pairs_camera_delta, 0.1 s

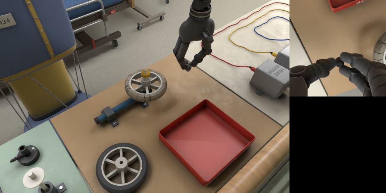R 163 -120 783, 1 66 76, -97 19 -15, 6, tips 0 -14 176, 15 14 178, -15 14 178. Camera 1384, -2 -66 -75

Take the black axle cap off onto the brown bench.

position x=+8 y=+25 z=+34 rotation rx=+0.1 ry=+14.5 rz=+16.3 grip=-6 thumb thumb_x=+0 thumb_y=+5 thumb_z=-2 index index_x=+0 index_y=-3 index_z=-1 middle middle_x=+0 middle_y=-3 middle_z=-1
